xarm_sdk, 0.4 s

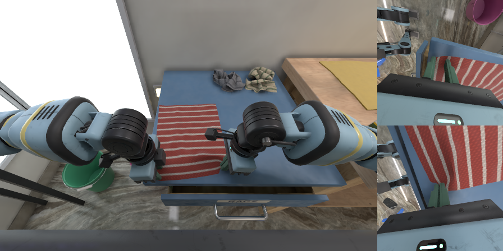R 388 -112 136, 0 17 -98, 100 0 0, 2. L 369 94 135, 0 -12 -99, 100 1 0, 22. Base. Head 0 52. Camera 206 0 571, 62 0 -79, 0 -100 0
right.set_servo_cartesian([388.3, -112.0, 135.7, -179.8, -10.0, 89.7])
right.set_gripper_position(15)
left.set_servo_cartesian([369.3, 93.5, 135.3, -180.0, 7.1, 90.5])
left.set_gripper_position(172)
base.move(0.0, 0.0, 0.0)
head.move(0.0, 51.9)

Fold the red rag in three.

right.set_servo_cartesian([388.8, -112.1, 132.8, -179.7, -10.0, 89.7])
right.set_gripper_position(35)
left.set_servo_cartesian([373.9, 93.4, 132.2, -179.7, 7.0, 90.7])
left.set_gripper_position(73)
base.move(-0.1, 0.0, 0.0)
